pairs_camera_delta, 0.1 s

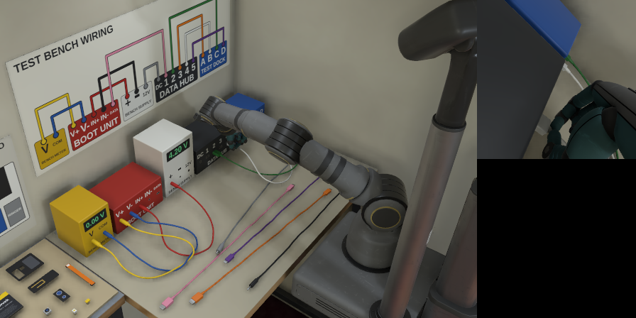R -4 -33 1626, -2 79 62, 71 -42 57, 0, tips 13 33 91, 16 44 93, 6 38 53. Base. Camera 995, 2 -80 -61

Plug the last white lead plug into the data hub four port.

position x=-7 y=-2 z=+0 rotation rx=+0.3 ry=+2.7 rz=+2.0 grip=+1 thumb thumb_x=+7 thumb_y=+24 thumb_z=-19 index index_x=+6 index_y=-22 index_z=-20 middle middle_x=+0 middle_y=+0 middle_z=+0 | base forward=+0 left=+0 turn_left=+0.0
